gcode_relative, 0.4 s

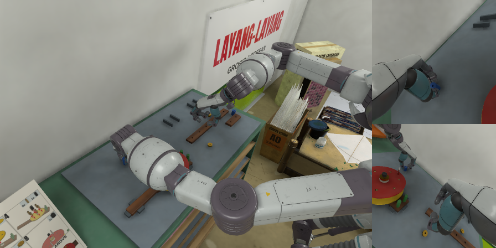R 713 -18 1008, 0 0 -100, 100 -5 0, 14, tips 24 34 133, 26 83 135, 8 54 93. L 990 221 869, -1 0 -100, -82 57 1, 14, tips 22 -40 153, 33 -74 154, 9 -75 155. Base. Camera 499 808 1677, 27 -73 -63, -92 -39 7

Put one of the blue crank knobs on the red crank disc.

T2 G91 G1 X-4.9 Y-1.8 Z70.5 A0.0 B0.0 C0.0 S0.3
T2 M100 (thumb) -0.9 -0.3 -0.2
